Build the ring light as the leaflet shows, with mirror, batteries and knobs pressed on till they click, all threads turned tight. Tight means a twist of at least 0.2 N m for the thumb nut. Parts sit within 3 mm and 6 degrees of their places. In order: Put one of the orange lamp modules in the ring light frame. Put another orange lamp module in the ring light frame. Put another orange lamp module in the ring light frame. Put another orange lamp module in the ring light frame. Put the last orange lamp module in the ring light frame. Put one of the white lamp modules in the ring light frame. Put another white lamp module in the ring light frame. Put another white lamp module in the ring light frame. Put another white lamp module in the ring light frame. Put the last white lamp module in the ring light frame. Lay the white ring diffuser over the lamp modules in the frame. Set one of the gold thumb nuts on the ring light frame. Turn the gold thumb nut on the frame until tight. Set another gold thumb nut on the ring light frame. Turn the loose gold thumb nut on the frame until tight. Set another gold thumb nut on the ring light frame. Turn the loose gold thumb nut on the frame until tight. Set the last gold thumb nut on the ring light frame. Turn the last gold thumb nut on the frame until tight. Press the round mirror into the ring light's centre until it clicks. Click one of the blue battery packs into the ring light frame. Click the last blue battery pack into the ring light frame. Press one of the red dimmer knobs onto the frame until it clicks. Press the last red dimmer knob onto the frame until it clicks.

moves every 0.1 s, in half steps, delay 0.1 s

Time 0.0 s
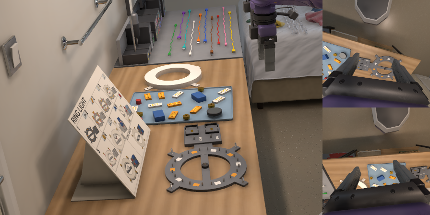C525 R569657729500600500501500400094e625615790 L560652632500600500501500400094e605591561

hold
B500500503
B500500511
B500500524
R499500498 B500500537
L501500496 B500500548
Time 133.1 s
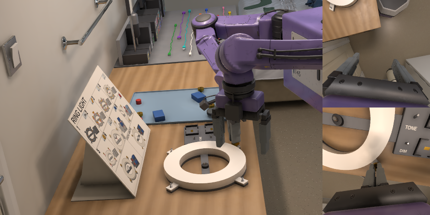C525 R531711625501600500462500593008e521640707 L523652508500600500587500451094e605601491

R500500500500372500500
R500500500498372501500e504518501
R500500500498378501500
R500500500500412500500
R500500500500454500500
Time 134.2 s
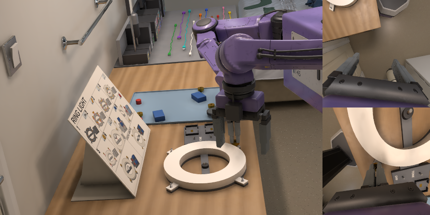C525 R531711625500600501401500513008e521644707 L523652508500600500587500451094e605601491

R500512500500584500500e499502498
R500512500500616500500e497494499
R500512500500628500500e497492499
R500512500499632498500e499492496
R500512500499632498500e499494496
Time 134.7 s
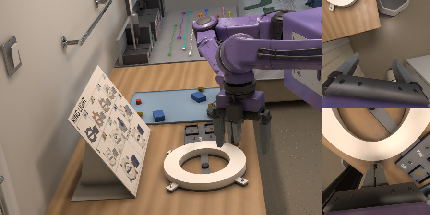C525 R531711625500600500430500571008e521643707 L524652508500600500587500451094e605601491

R502512499499632498500e498490492
R501512497500632500500e496490493
R501512497499632498500e497488497
R501512497499632498500e497488497
R501512497499632498500e497488497
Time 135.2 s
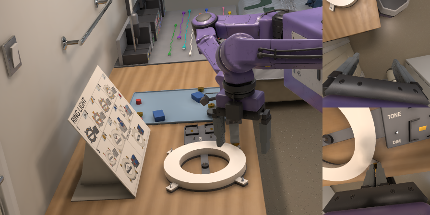C525 R531711625500600500518500598009e521640707 L523651508500600500587500451094e605601491

R499512498499632498500e496488495
R499512496499632498500e496492495
R499512496500632500500e496494495
R499512496500632500500e496494495
R499512496498632501500
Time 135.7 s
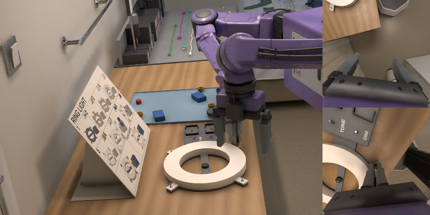C525 R532711625500600500591500541009e520636706 L524651508500600500587500451094e605601491

R499512496498632501500
R497512497498630501500e498488492
R497512497498630501500e498490492
R497512497498632501500e498492492
R497512497498632501500e497488490
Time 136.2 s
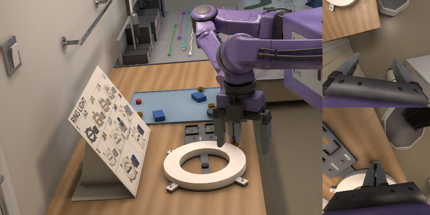C525 R532711625500600500586500450008e520632705 L524652508500600500587500451094e605601491

R497512497500632500500e496488493
R495512497500632500500e496486489
R496512499500632500500e497486490
R496512499500632500500e498484492
R496510499501624502500e497486490
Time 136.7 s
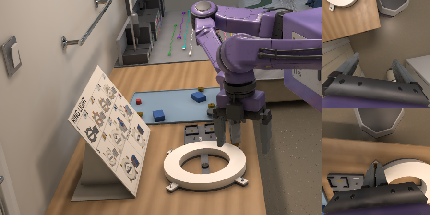C525 R532711625500600500498500400008e519628703 L524651508500600500587500451094e605601491

R496504499501590502500
R498498501501542502500
R498496501500474500500
R498496501500420500500e501512510
R500498500500386500500
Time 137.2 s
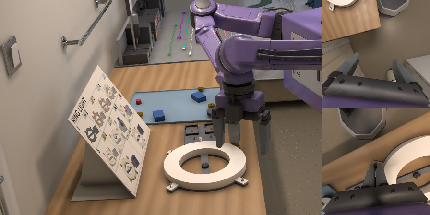C525 R531711625500600500480500402008e519626703 L523652508500600500587500451094e605601491

R500500500500374500500e501526508
R500500500500372500500
R500500500500370500500
R500500500500370500500e501518510
R500502500500370500500
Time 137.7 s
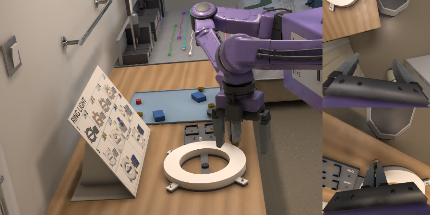C525 R531711625499600500560500420008e520630704 L523652508500600500587500451094e605601491

R500502500500370500500e502526512
R500502500500370500500
R500500500500370500500e502522508
R500500500500370500500
R500500500500370500500e502524508
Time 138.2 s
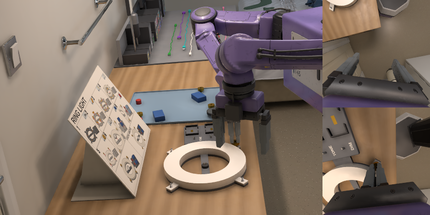C525 R531711625500600500600500503008e520634706 L523652508500600500587500451094e605601491

R500500500500370500500
R500500500500370500500
R500500500500372500500e502518508
R500500500500372500500
R501500502500370500500
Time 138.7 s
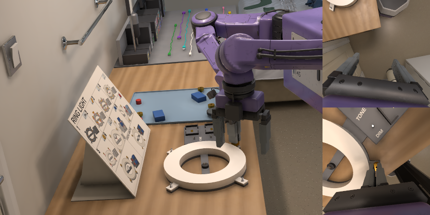C525 R531711625501600500547500588008e520639707 L523652508500600500587500451094e605601491

R500500500500370500500e502518506
R500500500500370500500
R502500499500370500500e503524503
R500500500500370500500
R500500500500370500500
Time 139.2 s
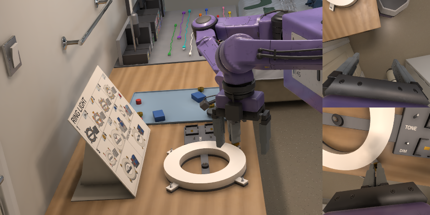C525 R531711625500600500463500593008e521642707 L523652508500600500587500451094e605601491

R500502500500370500500e503520503
R500500500499370498500
R501500502499378498500
R501500502500414500500
R500500500500454500500
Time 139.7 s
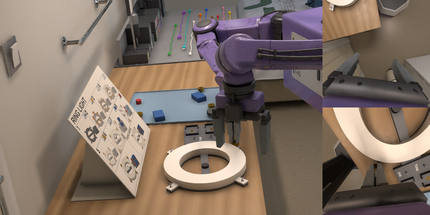C525 R531711625501600501403500525008e521645707 L523652508500600500587500451094e605601491

hold
hold
hold
R500508500
R500512500498508501500e504512505
R501512502500542500500e503510501
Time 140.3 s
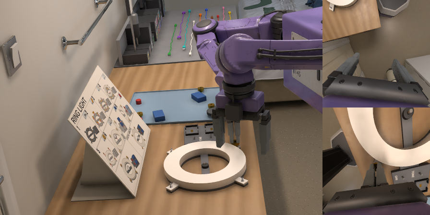C525 R531711625500600501401500513008e521646707 L523652508500600500587500451094e605601491

R500512500500584500500e500502500
R500512500500616500500e497492499
R500512500500628500500e497492499
R502514499499632498500e497490499
R502514499499632498500e498492494
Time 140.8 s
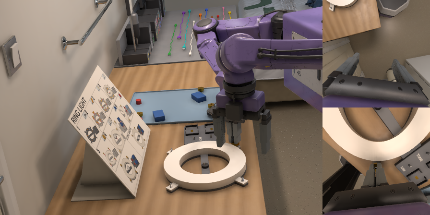C525 R531711625500600500423500564008e521645708 L524652508500600500587500451094e605601491

R502514499499632498500e498492494
R501514497499632498500e498494492
R501516497499632498500e497492497
R501516497499632498500e498494492
R501516497499632498500e498494492
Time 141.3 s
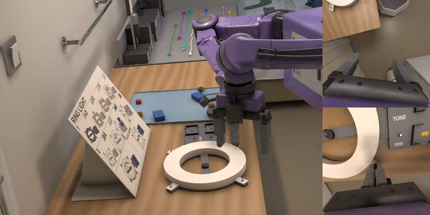C525 R531711625500600500509500600009e521641707 L524652508500600500587500451094e605601491

R499516496499632498500e497492497
R499516496499632498500e497492497
R499516496500632500500e496496495
R499516496500632500500e496494493
R499516496498632501500e496492495
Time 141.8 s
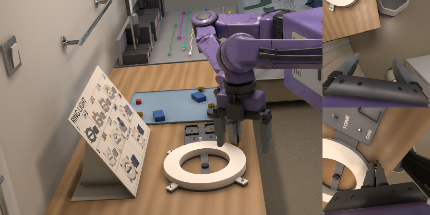C525 R532711626500600500587500550009e520638707 L524651508500600500587500451094e605601491

R497516497498632501500e498494494
R497516497498632501500e498492492
R497516497500632500500e495490491
R497516497500632500500e495490491
R497516497498632501500e496488495
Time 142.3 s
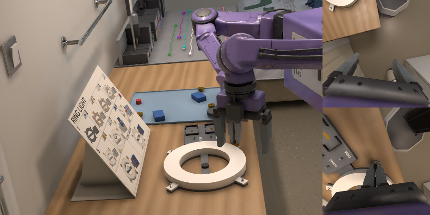C525 R532712625500600500591500458009e520635705 L524652508500600500587500451094e605602491

R495516497498632501500e497488490
R496516499500632500500e497492490
R496516499500632500500e496490489
R496516499500632500500e497492490
R496514499500624500500e497488490
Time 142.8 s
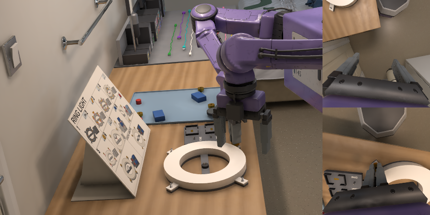C525 R532712625500600500517500402009e519631704 L524652508500600500587500451094e605601491

R496506499500588500500e498490494
R496498501500540500500
R498496501501474502500
R498496501501422502500e501510508
R502498499500388500500
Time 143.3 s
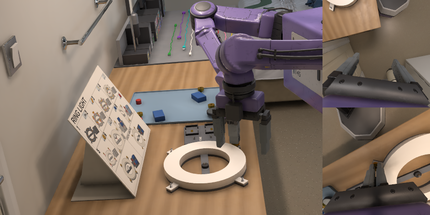C525 R531711625500600500467500406008e519628703 L523652508500600500587500451094e605601491

R502500499500374500500e502524512
R500502500500370500500
R500500500500370500500e502524508
R500500500500370500500
R500500500500370500500e502524508
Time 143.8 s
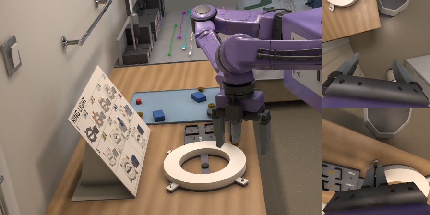C525 R531711625499600500552500415008e520632705 L523652508500600500587500451094e605601491

R500502500500370500500
R500500500500370500500
R500502500500370500500e500518506
R500500500500370500500
R500500500500370500500e503522510
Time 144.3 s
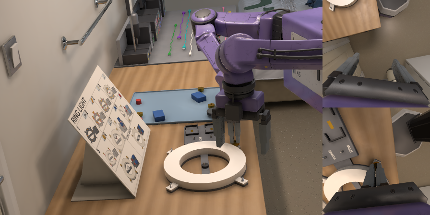C525 R531711625500600500600500494008e520636706 L523652508500600500587500451094e605601491

R500500500500372500500
R501500502500372500500e504522505
R500500500500370500500
R500500500500370500500
R500500500498370501500e504516505
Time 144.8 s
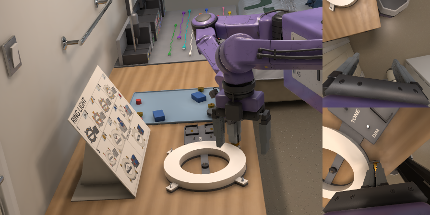C525 R531711625501600500563500578008e521640707 L523652508500600500587500451094e605601491

R500500500500370500500
R501502502500370500500e504524507
R500500500500370500500
R500502500500370500500e504522505
R500500500500370500500
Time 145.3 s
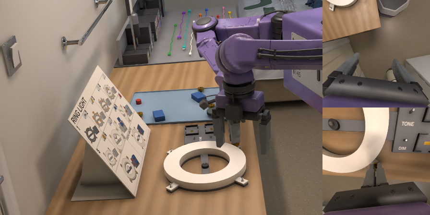C525 R531711625501600500463500593008e521644707 L523652508500600500587500451094e605601491

R500500500500370500500e504520505
R500500500500370500500
R500500500500378500500
R500500500500414500500
R500500500500454500500
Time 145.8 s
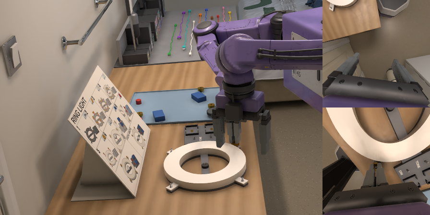C525 R531711625500600501405500532008e522647708 L523652508500600500587500451094e605601491

hold
hold
hold
R501506502e503510503
R501512502500508500500
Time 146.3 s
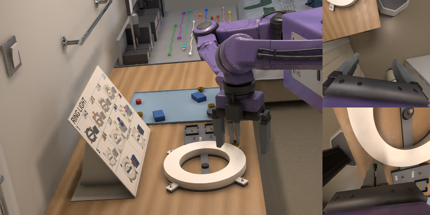C525 R531711625500600501401500512008e522647708 L523652508500600500587500451094e605601491

R500512500500544500500
R500512500500584500500e498496501
R500512500499616498500e499496498
R500512500499628498500e500496500
R500514500500632500500e498494501
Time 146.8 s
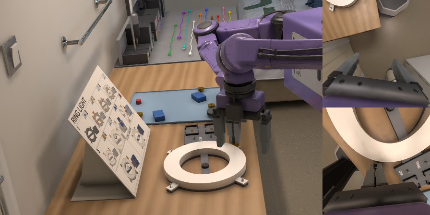C525 R531712625500600500413500548008e522647708 L524652508500600500587500451094e605601491

R502514499500632500500e497492499
R502514499500632500500e497492497
R501516497499632498500e496490495
R501516497499630498500e496490495
R499516498499632498500e497492499
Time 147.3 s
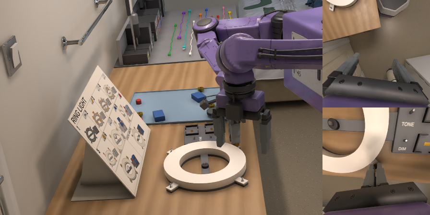C525 R531712625500600500490500599008e521644708 L524651508500600500587500451094e605601491

R499516498499632498500e499498496
R499518496499632498500e497494497
R499518496500632500500e496496493
R499518496500632500500e496496493
R499520496500632500500e496496493
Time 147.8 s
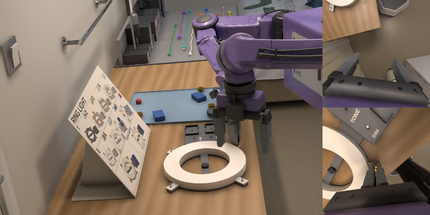C525 R532712625500600500581500558008e521640707 L524651508500600500587500451094e605601491

R497520497498632501500e497492497
R497520497498632501500e497492497
R497520497498632501500e497494497
R497520497500630500500e495496491
R497520497500630500500e494496494
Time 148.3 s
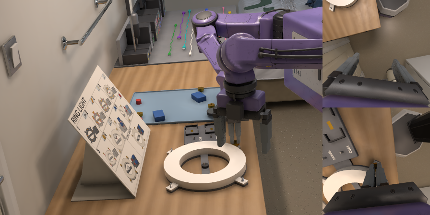C525 R532712625499600500597500476009e520638706 L524651508500600500587500451094e605601491

R497520497500632500500e495494491
R497520499498632501500e498494492
R496520499500632500500e496490495
R496520499500632500500e496492489
R496520499500632500500e496492493
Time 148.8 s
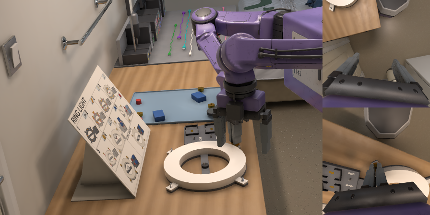C525 R532712625499600500536500407009e520634705 L524651508500600500587500451094e605601491

R496518499500624500500e496490493
R497508499500590500500e498494492
R498500501500542500500e500494500
R498498501500474500500
R498496501500420500500e501506504
